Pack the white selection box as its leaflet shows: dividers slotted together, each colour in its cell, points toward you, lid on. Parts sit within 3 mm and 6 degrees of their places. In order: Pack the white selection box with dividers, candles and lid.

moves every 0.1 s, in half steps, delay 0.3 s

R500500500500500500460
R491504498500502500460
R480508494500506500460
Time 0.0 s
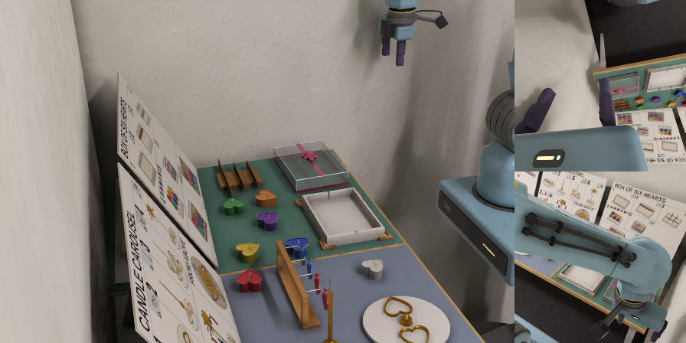C527 R580628625500600499523499403072e641544584

R455516486500512500460
R429524479500520500468
R403534471500532500500
R390540466500542500500
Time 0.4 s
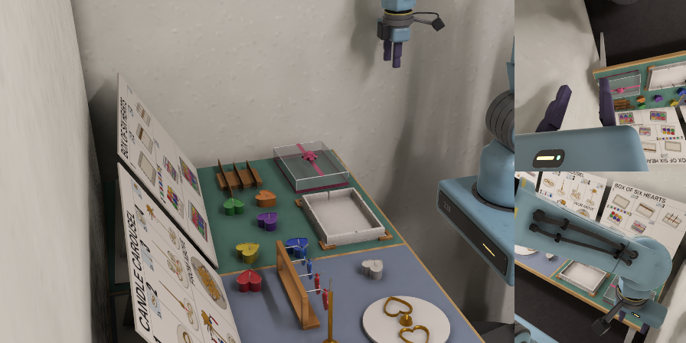C527 R577630624500600499520499402038e639544583

R383542465500550500500
R383542465500554502500
R383542465500558502500
R385540463500560502500
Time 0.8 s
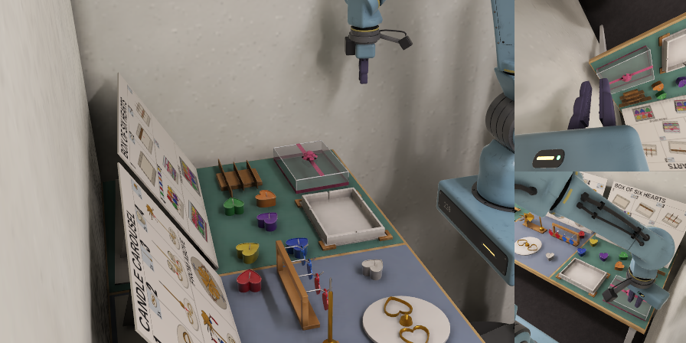C527 R555637617500600499494499400013e616546578

R383540463500562502500e389560452
R383540465500562500500
R381542463500562500500
R383542465500560502500
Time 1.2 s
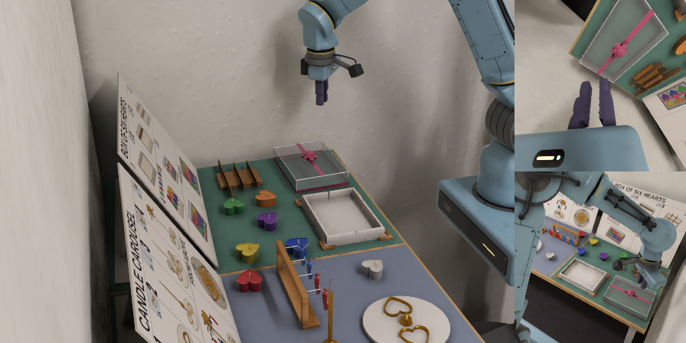C527 R530646609500600499452499412013e591554569

R385540465500556502500
R383542463500554502500
R386544467500548502500
R392546469500538502500
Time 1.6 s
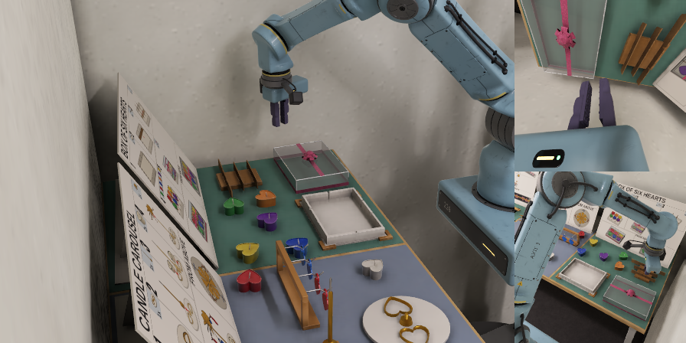C527 R505655601500600499418500443013e568571560

R412552474500528502500
R442558482500516502500
R470552493500508502500e473550499
R489542498e485530497
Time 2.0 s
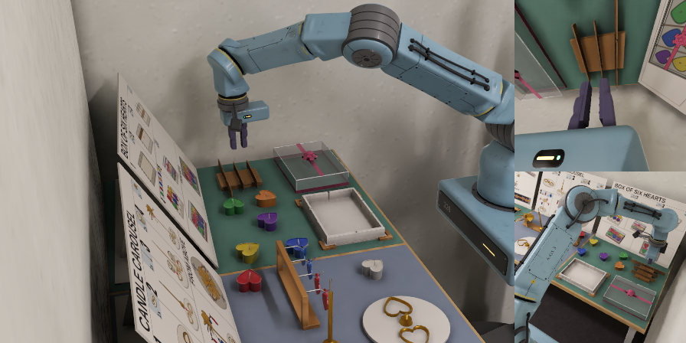C527 R481665593500600500404500472013e552591557

R498526498e493514497
Re498504498
hold
hold
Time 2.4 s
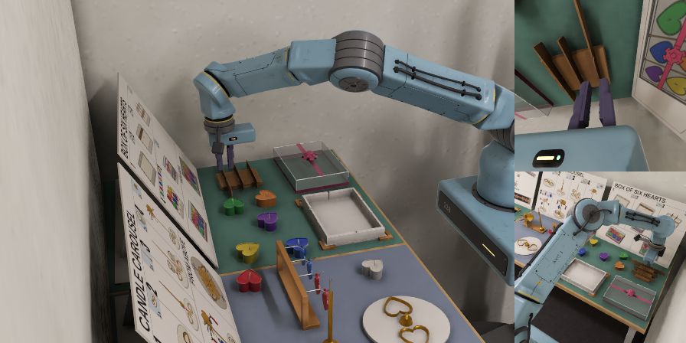C527 R475675591500600500402500478013e545603557

hold
R502512500
R502524498500498500500
R504526497
R504518501500500500487
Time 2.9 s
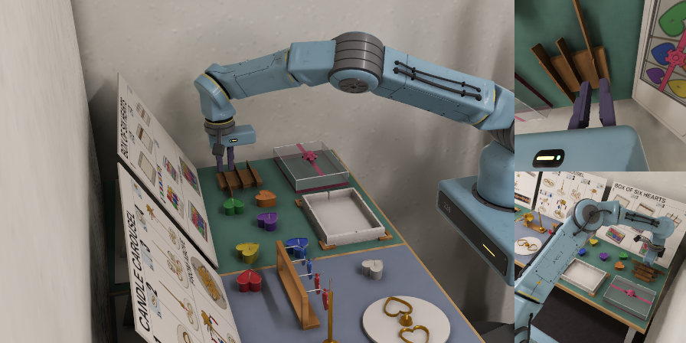C527 R475676591500600500403500478013e545603556

R502508502
hold
hold
hold
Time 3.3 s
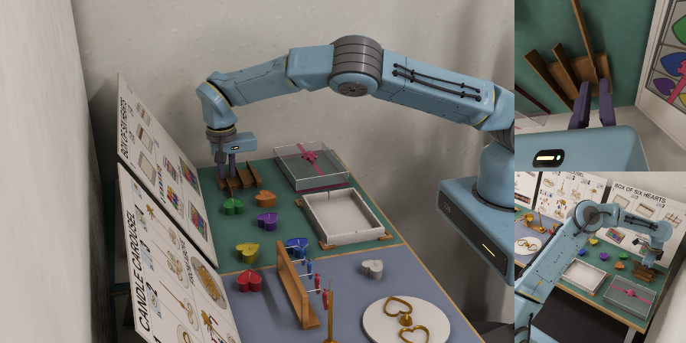C527 R476680591500600500403500477012e544605556

R500500500
R500498500
R500490500
R502478500
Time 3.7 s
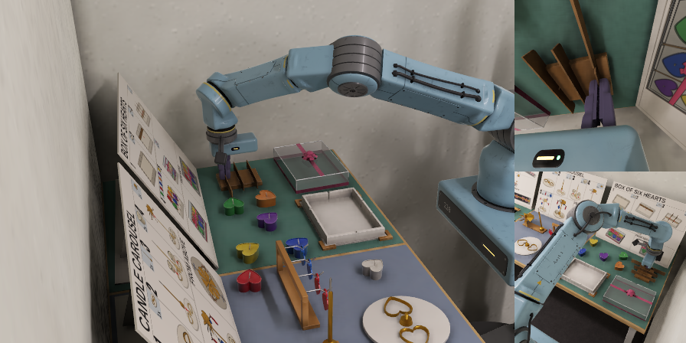C527 R476681591500600500403500477001e544605556

R504458497
R511446492
R539446470
R572460448
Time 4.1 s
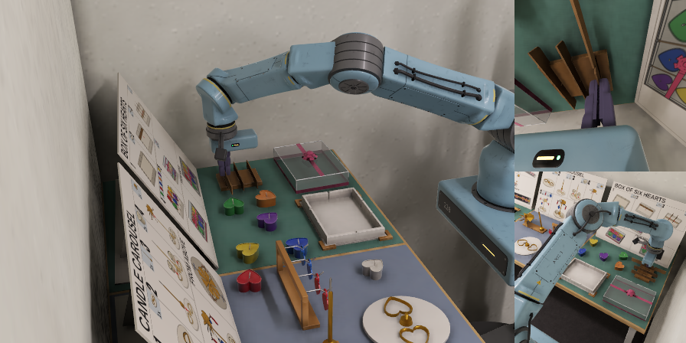C527 R476677591500600500403500477001e545604556

R591476432
R596492429e572440427
R602500424e576446429
R602500426e580450436
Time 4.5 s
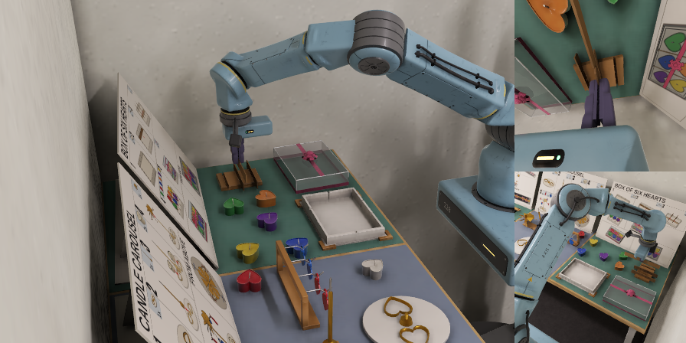C527 R487667583499600500403499477001e553592549

R602500426
R602498426
R602500426
R598502429
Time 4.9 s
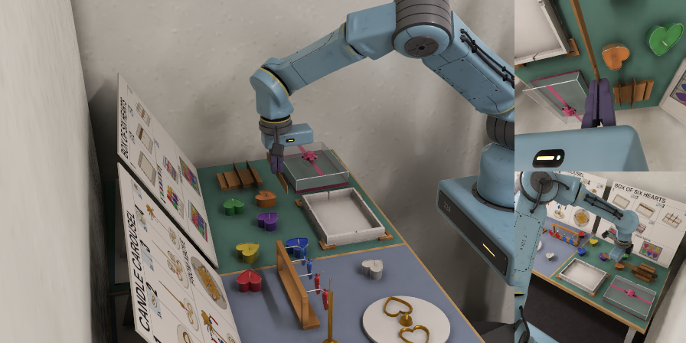C527 R509667568499600500403499477001e569580535

R584514437
R568528449500500500500
R541534470
R518530488
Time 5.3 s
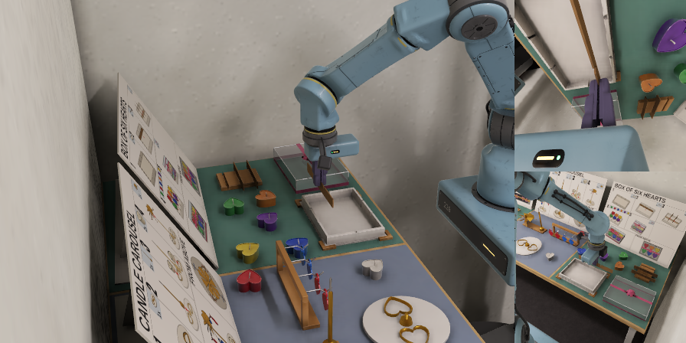C527 R531668552500600500403500477001e588570526

R504518497
hold
hold
hold
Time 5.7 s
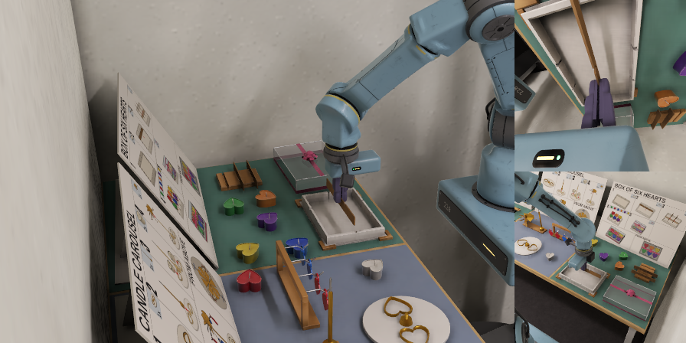C527 R538674547500600500403500477001e594570522

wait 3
R502506502500502500500
R504512501
R504514501
R502514500e492510491
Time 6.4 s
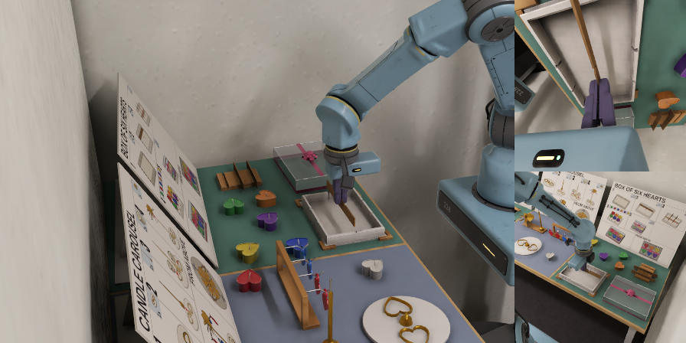C527 R538674547500600500403500477001e594570521

R500518500
R500520500
R500520500
R500520498
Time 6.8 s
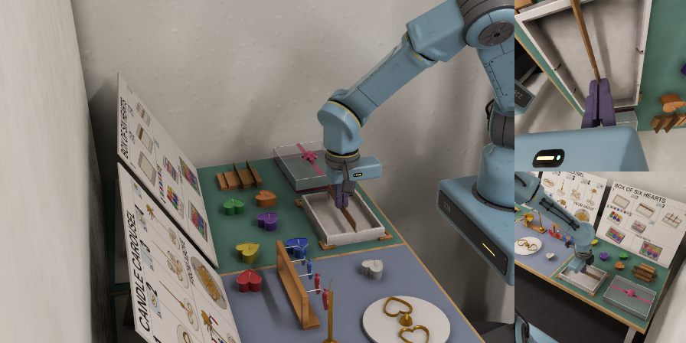C527 R539677547500600500403500478001e592572520

R500512500
hold
hold
R500502500498500500510
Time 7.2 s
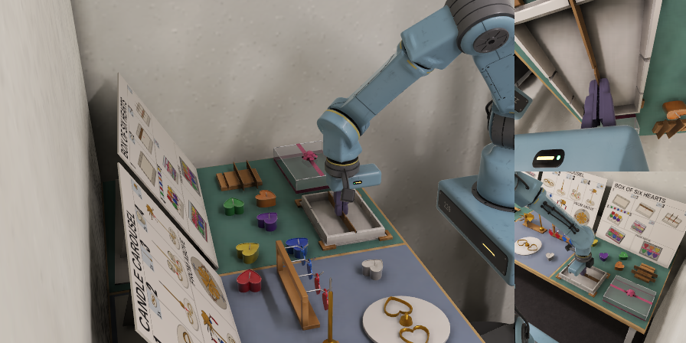C527 R539681547500600500403500478001e590574519

R500502500498500500507
hold
hold
R500500500
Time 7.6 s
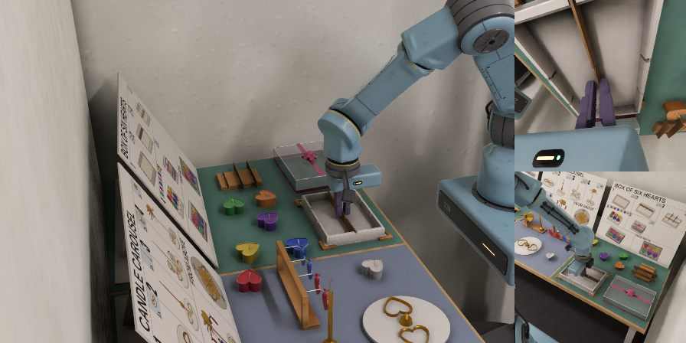C527 R539681547499600500403499478012e590574519

R500490500
R496476503
R486456511
R472446524
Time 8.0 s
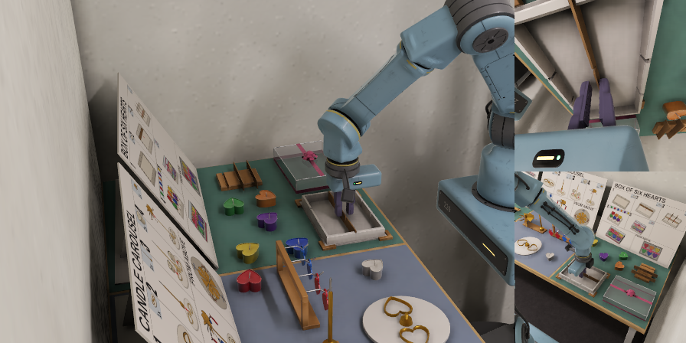C527 R539681547500600500403499478013e590574519

R450460548
R429482568
R419496578500500498500
R416498583
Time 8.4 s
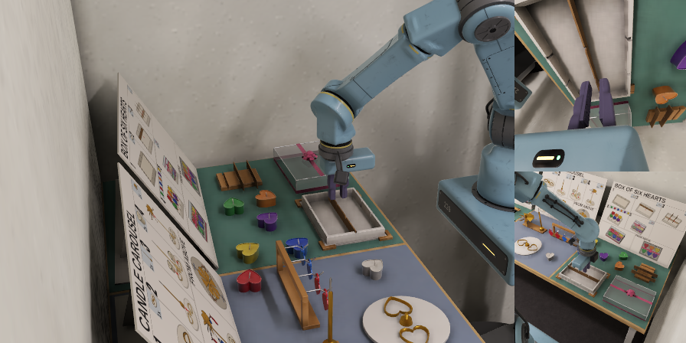C527 R535672550499600499403499478013e592570522

R416500581e421540545
R418502581e425542547
R419502578500500500500e429542554
R419504580e430544560
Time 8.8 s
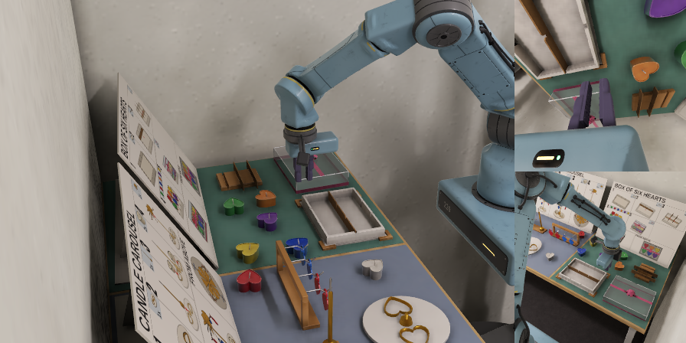C527 R517670567500600499403500478013e577575532

R429514568e439546554
R445524553e449544544
R467528531498500500500e466534527
R486524513
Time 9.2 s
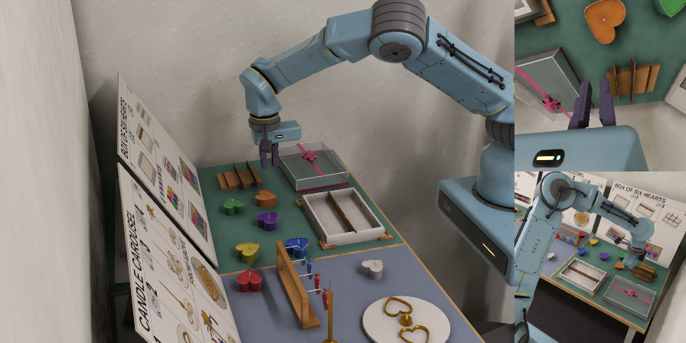C527 R499671584501600499403500478013e561584543

R496514503
R498504500
hold
hold
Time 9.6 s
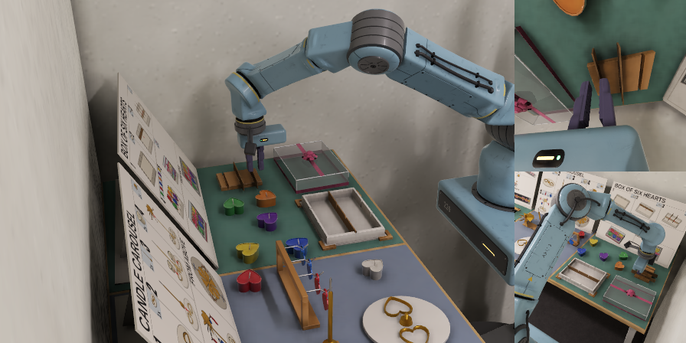C527 R493676590501600499402500478013e553592550

hold
R499510496
R499520494
R501522496
R504516499500500500487
R504510501
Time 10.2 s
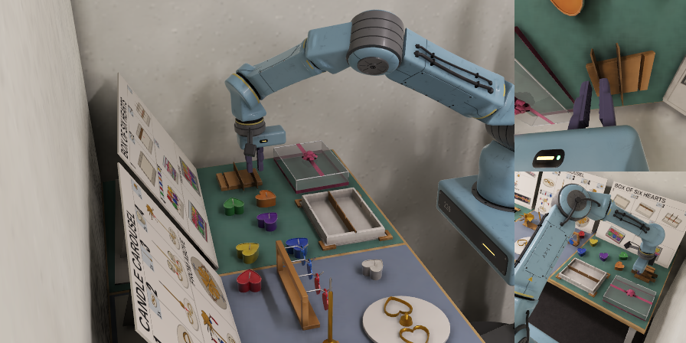C527 R492677590500600499402500478013e553592550

hold
hold
hold
hold
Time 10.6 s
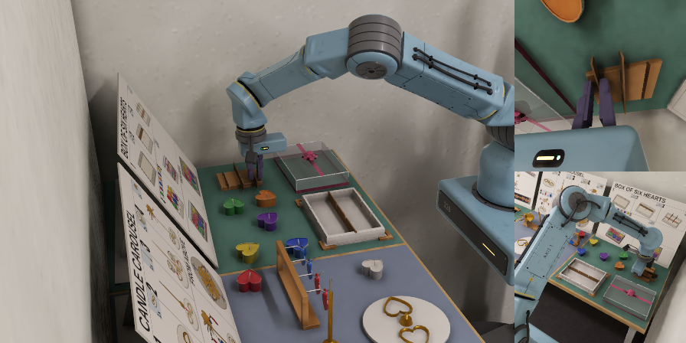C527 R493681590500600499402500478004e552594549

R500498500
R500490500
R500480500500498500500
R502464498500494500500
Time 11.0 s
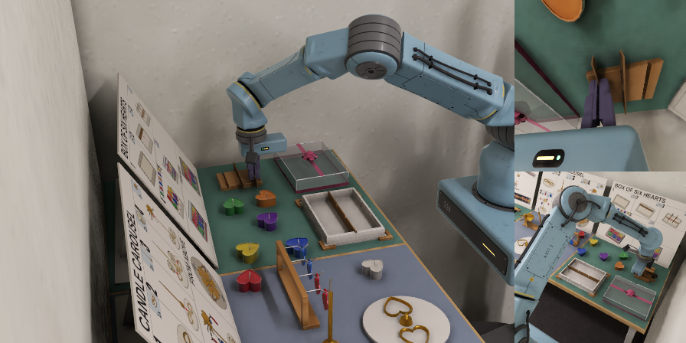C527 R493681590500600499402500478001e552594549

R507452493500488500500
R529452472500468500500
R553460447500450500500
R572476429500436500500
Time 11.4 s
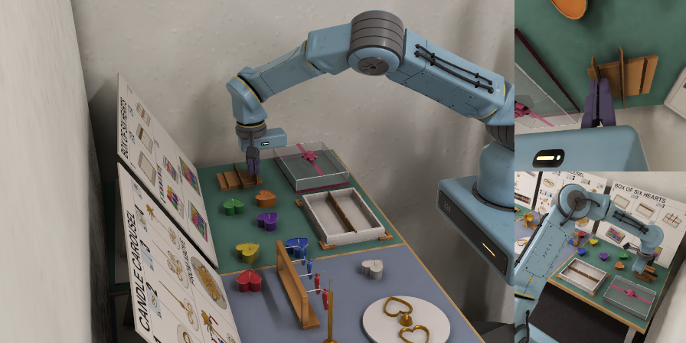C527 R493677589500600499403500476001e553591550

R581492422500426500500
R584500419500422500500
R588500416502416500500
R586500417502416500500e573450490
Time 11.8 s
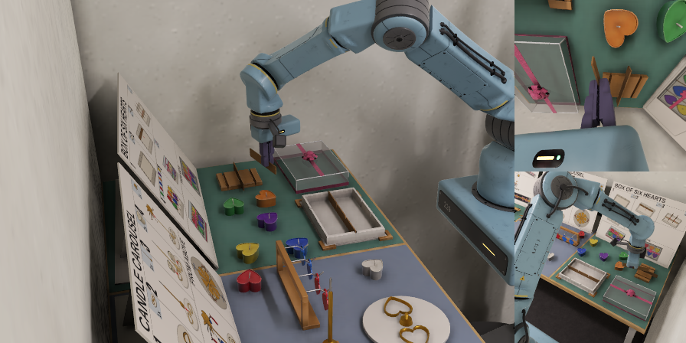C527 R504668580500600499417499444001e565578546

R584500419500420498500e568458493
R586500417500424498500
R584500419500434500500
R574510429500448500500
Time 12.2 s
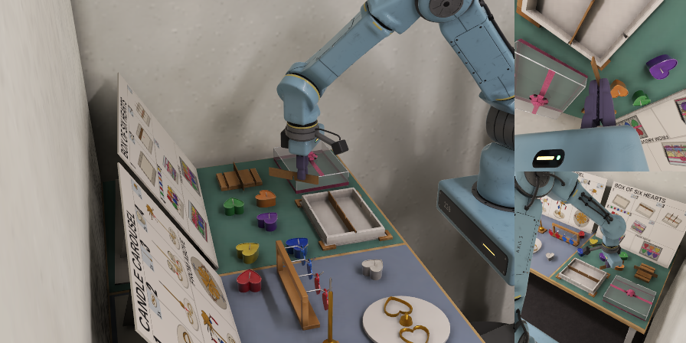C527 R522668562499600499464499407001e581565544

R557520445500462500500
R534526465500478500500
R515526485
R504516497
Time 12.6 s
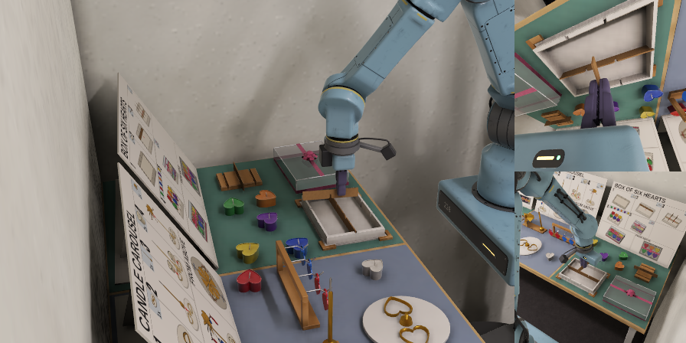C527 R540669545500600499514499401001e594558543

hold
hold
R500500500
hold
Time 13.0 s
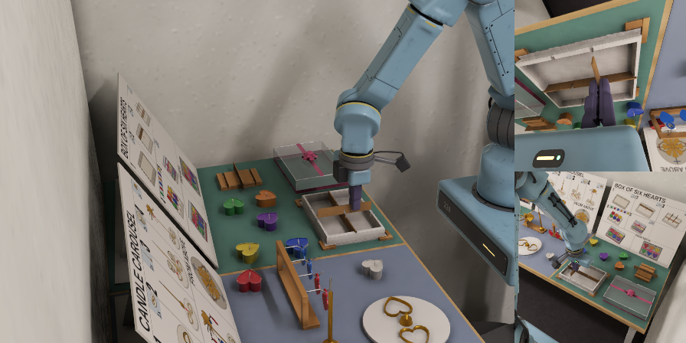C527 R545674541500600499523500403001e594559542

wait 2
R500506502
R503510504500502500500
R503514504
R500514502
R500518500
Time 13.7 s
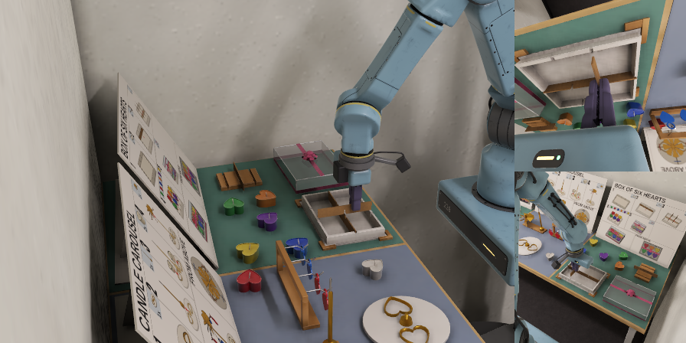C527 R545675541500600499523499403001e594559542

R500520500
R500520500
R500520500
R500514500
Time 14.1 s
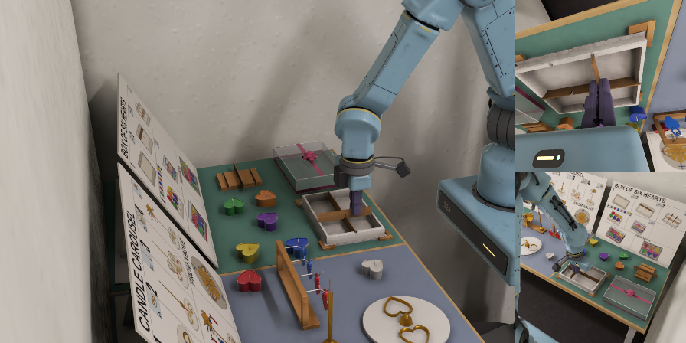C527 R546678541499600499522499402001e592560541

hold
hold
R500502498
R500494498
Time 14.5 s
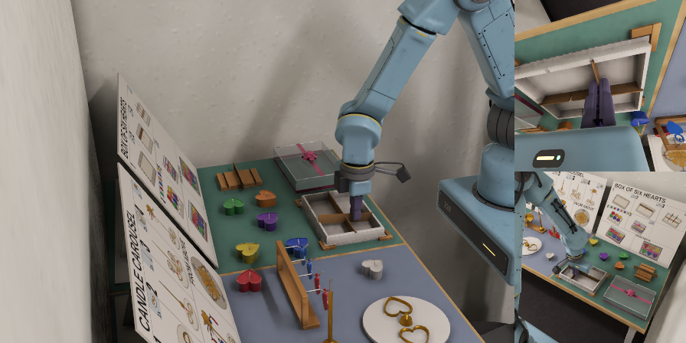C527 R546680541500600499522499402001e590562541

R500482498
R498474500
R500476500
R500482500
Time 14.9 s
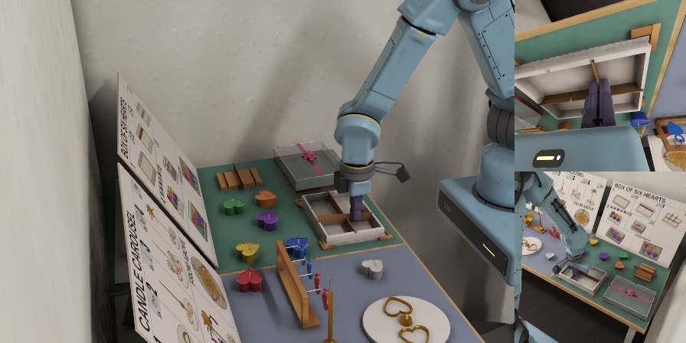C527 R546680541500600500522500402001e590562541

R500490498
hold
hold
hold
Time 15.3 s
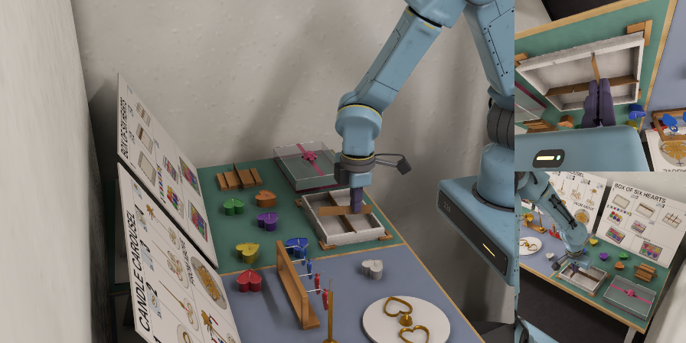C527 R546675541499600499522499402001e594559542

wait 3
R500498502
R498496502500498498500
R500498502502500487500
R504500501504500479500
R502500502505500485500
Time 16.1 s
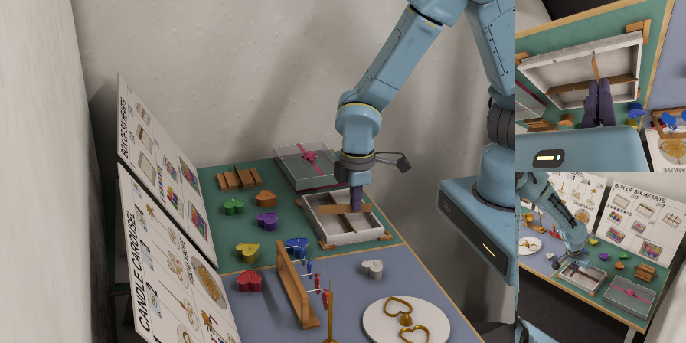C527 R546675541500600499522499403001e594559542

R502500500501500494500
hold
R500500500500500500500
hold
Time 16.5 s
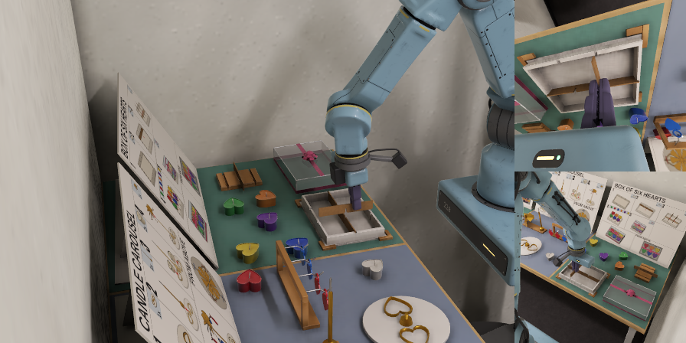C527 R546674542510599502523500403001e592561541

hold
R500506500
R500510498
R498512498
R498514500
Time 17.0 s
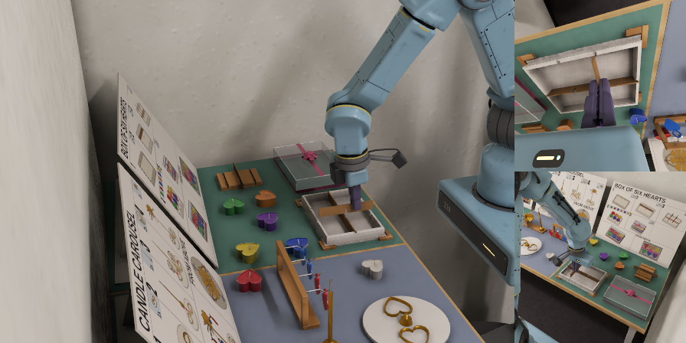C527 R546674542510599502523499403001e591561541

R500518502e490510488
R502520502
R500518500
R500516500
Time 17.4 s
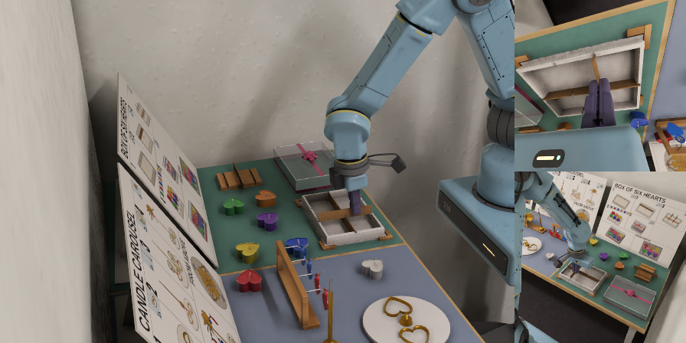C527 R546677541510599502523499403001e590562540

R500510500
hold
hold
R500500500500500500510
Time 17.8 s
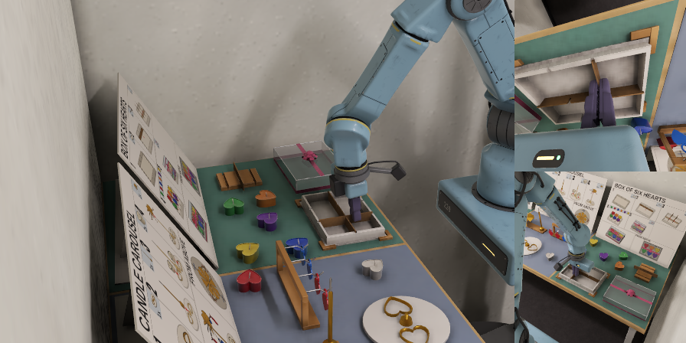C527 R546681541510599502522499403001e587564538

R500500500500500500507
hold
hold
R500492498
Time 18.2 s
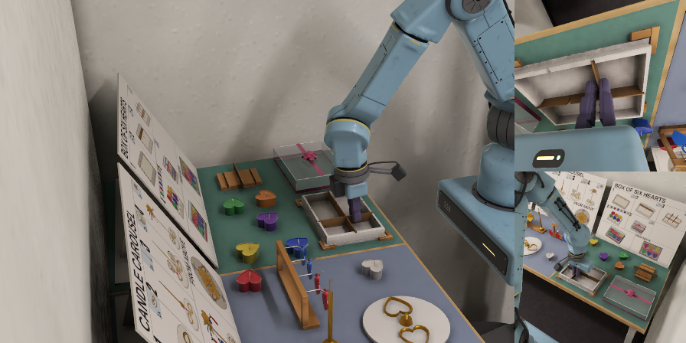C527 R546681542511599502522499403012e587564538

R500478498
R487464507500510502500
R466454527504532501500
R440462548506550501500
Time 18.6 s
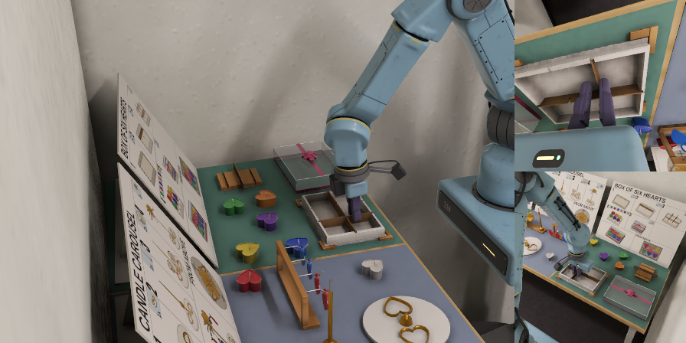C527 R546680541511599502523499403013e587564538

R415480567506562501500
R399496580506572501500
R397500582507580505500
R399500580507586507500
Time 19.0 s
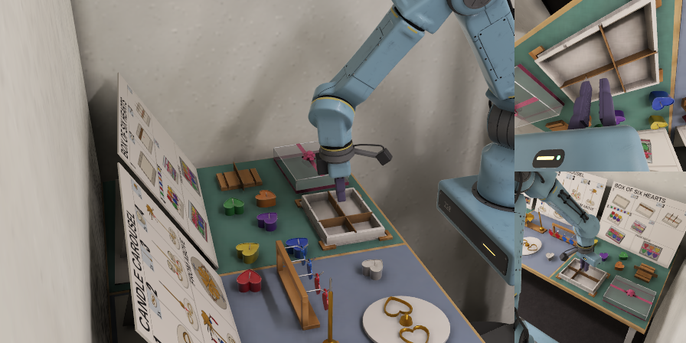C527 R537671548510599502495502400013e589563539

R397502582505588507500
R397502582506582509500e423570512
R399500580504576509500e426572520
R404504573501566508500
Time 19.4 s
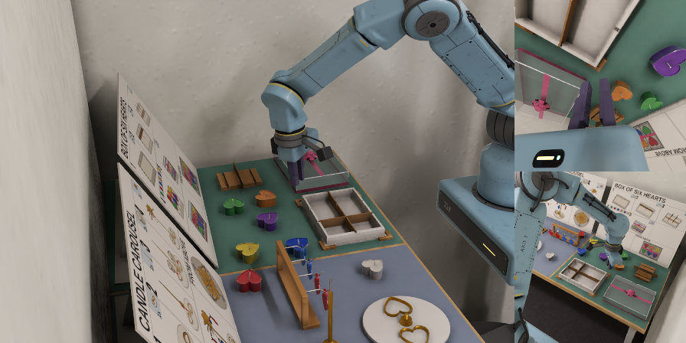C527 R514671566508600501438506422013e573573540

R411512570500552508500
R433520553500534508500
R463524529499518506500
R484520511
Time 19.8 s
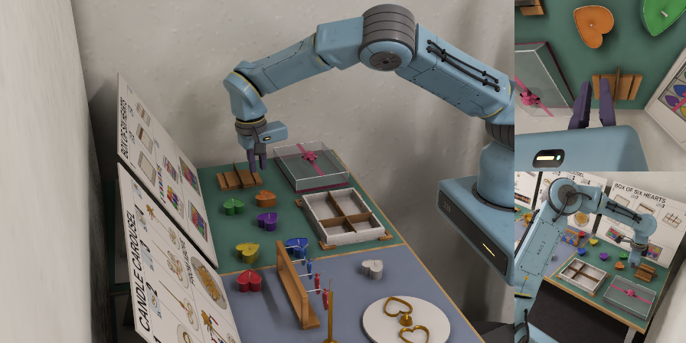C527 R492672583504600500406504466013e557588545

hold
hold
R502500500
hold
